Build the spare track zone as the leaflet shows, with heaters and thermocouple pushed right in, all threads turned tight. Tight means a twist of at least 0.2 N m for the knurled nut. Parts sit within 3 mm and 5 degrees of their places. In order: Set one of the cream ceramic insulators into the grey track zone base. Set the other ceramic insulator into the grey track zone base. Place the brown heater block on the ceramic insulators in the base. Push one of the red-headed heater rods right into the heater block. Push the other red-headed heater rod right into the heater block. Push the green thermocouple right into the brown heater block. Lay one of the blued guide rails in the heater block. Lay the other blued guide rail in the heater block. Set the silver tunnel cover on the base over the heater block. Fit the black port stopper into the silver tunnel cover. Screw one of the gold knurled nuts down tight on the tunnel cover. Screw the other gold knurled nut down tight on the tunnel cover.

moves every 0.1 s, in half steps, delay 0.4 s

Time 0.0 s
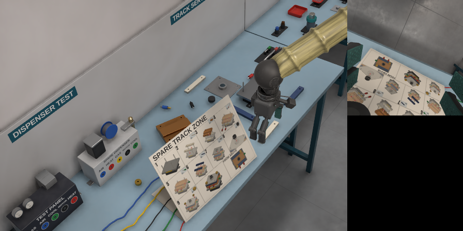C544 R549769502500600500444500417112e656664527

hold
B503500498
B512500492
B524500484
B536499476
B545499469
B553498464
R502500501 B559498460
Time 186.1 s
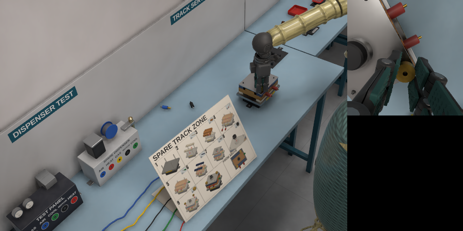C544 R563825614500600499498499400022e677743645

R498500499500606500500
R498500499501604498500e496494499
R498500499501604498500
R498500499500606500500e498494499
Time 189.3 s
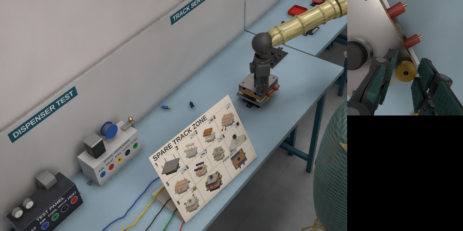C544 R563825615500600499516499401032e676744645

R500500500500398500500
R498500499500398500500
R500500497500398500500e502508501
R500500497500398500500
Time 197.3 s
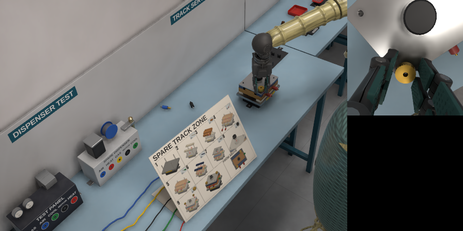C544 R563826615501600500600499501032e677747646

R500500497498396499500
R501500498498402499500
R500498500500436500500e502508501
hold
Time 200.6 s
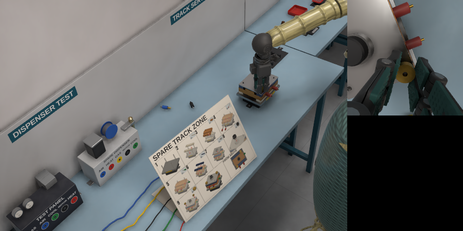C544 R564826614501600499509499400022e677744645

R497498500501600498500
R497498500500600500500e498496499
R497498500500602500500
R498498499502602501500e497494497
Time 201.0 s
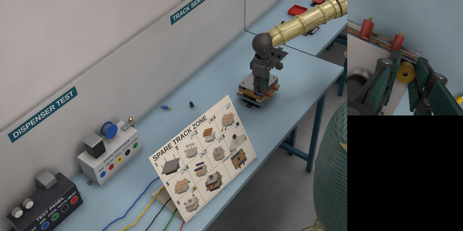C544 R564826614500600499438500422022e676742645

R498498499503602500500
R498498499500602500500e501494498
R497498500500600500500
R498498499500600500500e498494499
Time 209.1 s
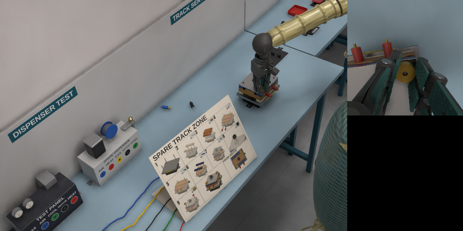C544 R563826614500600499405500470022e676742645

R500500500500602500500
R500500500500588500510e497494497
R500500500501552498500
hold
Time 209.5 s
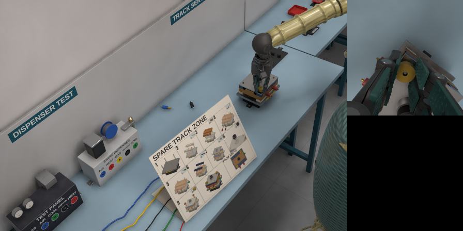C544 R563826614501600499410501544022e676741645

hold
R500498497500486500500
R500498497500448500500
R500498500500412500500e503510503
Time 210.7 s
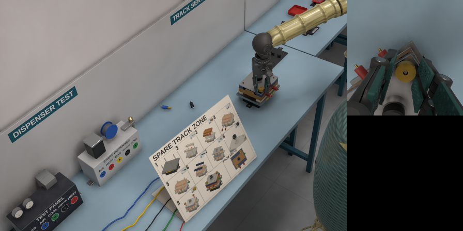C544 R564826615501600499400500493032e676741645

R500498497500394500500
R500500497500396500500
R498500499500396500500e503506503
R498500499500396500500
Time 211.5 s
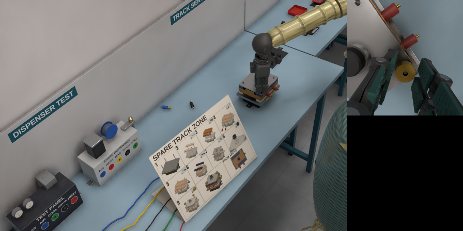C544 R563826615500600500497500400032e677744645

R498500499500396500500
R500500500500396500500
R498498499500396500500e503508503
R500498497500396500500
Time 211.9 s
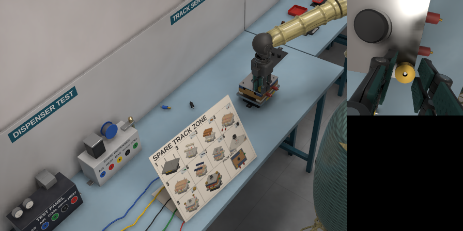C544 R564826615500600500575499434032e677745646

R498500499500396500500
R500500500500396500500e502506501
R500500500500394500500
R501500498500394500500
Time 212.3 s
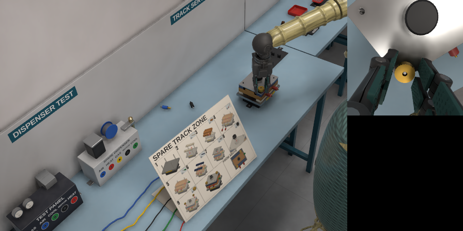C544 R564826615500600500600500505032e677747646

R500498497500396500500e502508501
R498498499498410499500
R500500500498448499500
hold
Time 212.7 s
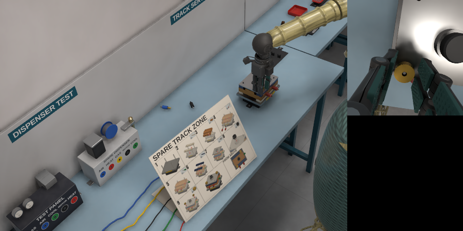C544 R564826615500600500567500575032e677748646

hold
R498498499500500500486
hold
hold
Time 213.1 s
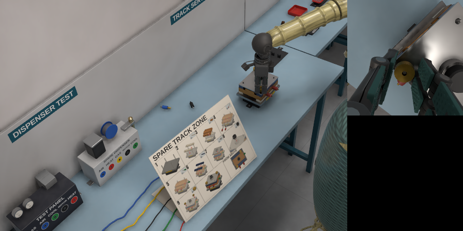C544 R564826615501600499520501598032e677749646

R500500500
R500500500502502501500
R500500500502530501500
R500500500500570500500
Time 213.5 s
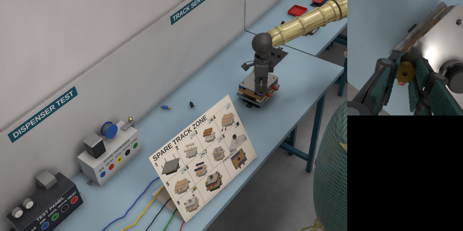C544 R563826615501600499520501598022e677749646

R500500500500596500500e498498499
R500500500500602500500
R500500500500600500500e498498499
R500500500501600498500
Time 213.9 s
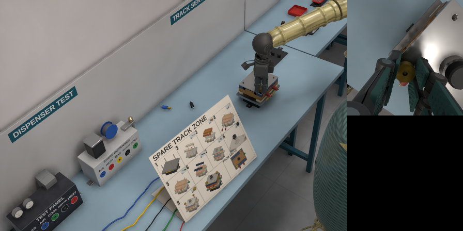C544 R563826615500600499535501594022e677749646

R500500500501602498500e497498500
R500500500501602498500
R500500500500600500500
R500500500500602500500e498494499
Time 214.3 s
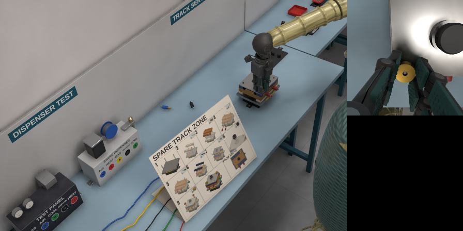C544 R563826615500600499589500545022e677748646

R500500500501602498500
R500500500501600498500e497498500
R500500500501600498500
R500500500500600500500
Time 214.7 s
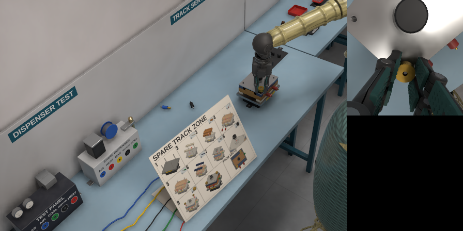C544 R564826615500600499596500471022e677747646

R500500500500600500500
R500500500501602498500e500494500
R500500500501602498500
R500500500500600500500
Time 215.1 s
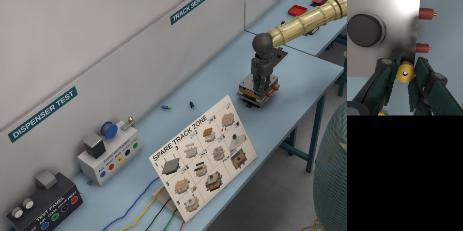C544 R564826615500600499550499413022e677746646

R500500500500600500500e498496499
R500500500500602500500
R500500500500496500500
hold
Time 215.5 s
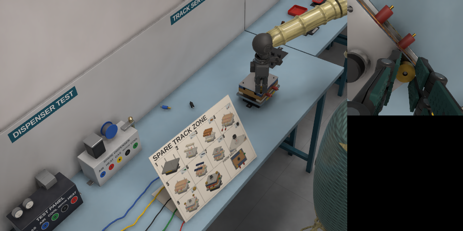C544 R564826614500600499477500403022e677744645

hold
hold
hold
R500500500500500500490
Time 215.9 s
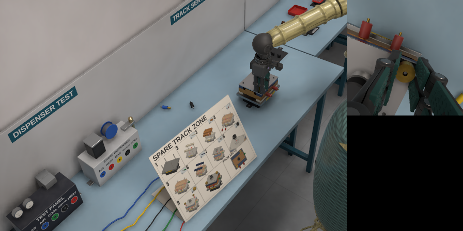C544 R563826614500600499449499414023e677743645

hold
hold
R500500500500504500500
R500500500500508500500
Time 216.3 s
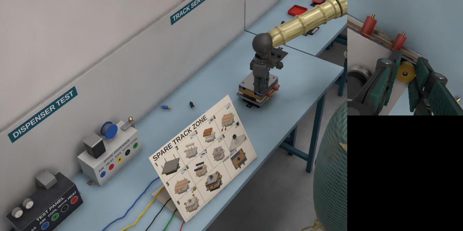C544 R563826614500600499452499412022e677743645

R500500500500514500500
R500500500500516500500
R500500500501516498500e499504502
R500500500501516498500
R500500500500512500500
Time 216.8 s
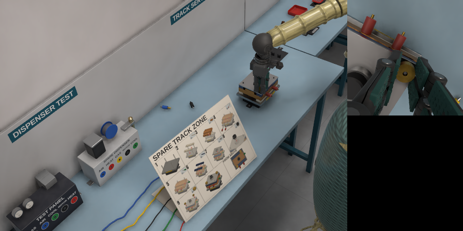C544 R564826614500600499451499413022e677743645

hold
hold
R500500500500502500518
hold
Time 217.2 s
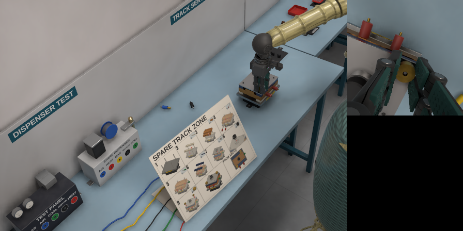C544 R563826614501600499442500419022e677743645

hold
hold
R500492497
R500474497
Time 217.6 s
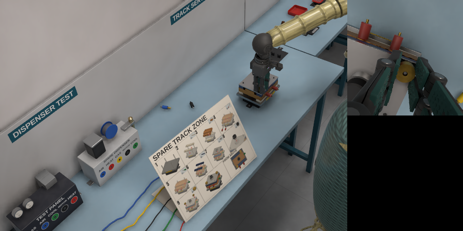C544 R564826615500600499441500420024e677743645

R507454501500500500540
R525438508500496500540
R550436516500492500540
R576450525501490498540
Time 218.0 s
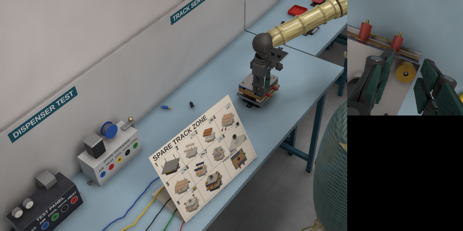C544 R564826615500600499440500420040e677743645

R590466530501488498532e599562482
R586476529501488498500e592570481
R571482524500490497500
R551486517500494497500
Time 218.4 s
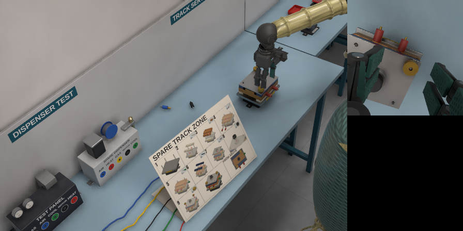C544 R569814616500600499442499418080e686743643

R531490510501496498500
hold
R503500500
hold
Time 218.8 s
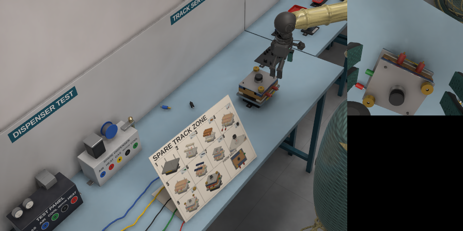C544 R587808622500600499449499414112e705756639

hold
hold
hold
hold
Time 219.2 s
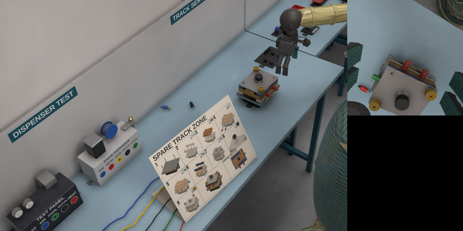C544 R591807624500600500451500413112e709760637

hold
hold
hold
hold
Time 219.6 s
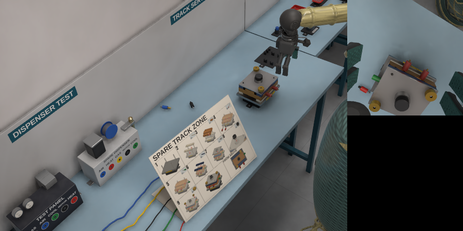C544 R591807624500600500451500413112e709760637

hold
hold
hold
hold
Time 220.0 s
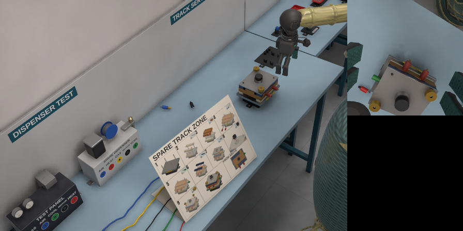C544 R591807624500600500451500413112e709760637

done
